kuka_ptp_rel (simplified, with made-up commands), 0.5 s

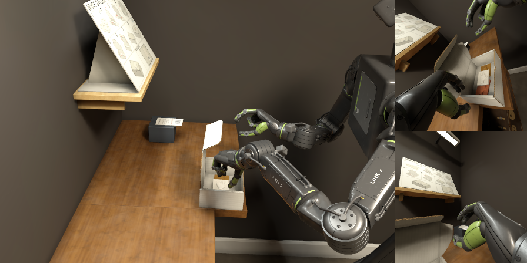R joints 10 30 -54 128 -68 -86 109, 450 -170 1005, 91 -2 -42, 31 -64 70, 35, tips 14 22 124, 24 72 125, 6 72 125, -10 40 66, -21 39 59. L joints 42 42 -53 111 55 -49 -1, 483 68 931, 21 -18 -96, -55 79 -27, 36, tips 15 -21 125, 23 -71 125, 6 -72 126, -10 -40 67, -22 -39 60. Torso joints 459. Base. Camera 462 1174 1593, 9 -90 -42, -99 -11 3

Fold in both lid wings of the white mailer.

R: PTP_REL {A1 -2.51, A2 10.03, A3 21.19, A4 7.09, A5 41.25, A6 4.81, A7 1.20}
R: GRIP(35.0)
L: PTP_REL {A1 -15.74, A2 0.85, A3 18.37, A4 0.55, A5 -7.67, A6 5.79, A7 39.17}
L: GRIP(36.5)
